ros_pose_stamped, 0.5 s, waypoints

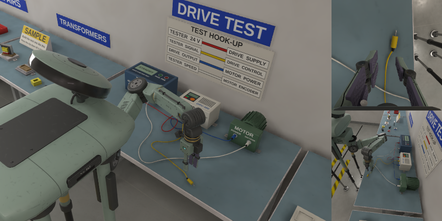R 463 -264 76, -1 -5 -100, -98 19 0, 34. Base. Camera -371 -671 1053, 67 44 -60, 58 -81 5
pose: {position: {x: 0.4626, y: -0.2637, z: 0.0757}, orientation: {x: 0.637, y: -0.771, z: 0.016, w: 0.017}}
gripper: {position: 0.0342}
base: {forward: 0.0000, left: 0.0000, turn_left: 0.000}

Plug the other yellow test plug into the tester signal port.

pose: {position: {x: 0.4421, y: -0.2781, z: 0.0487}, orientation: {x: 0.584, y: -0.812, z: 0.016, w: 0.021}}
base: {forward: 0.0002, left: 0.0000, turn_left: 0.000}
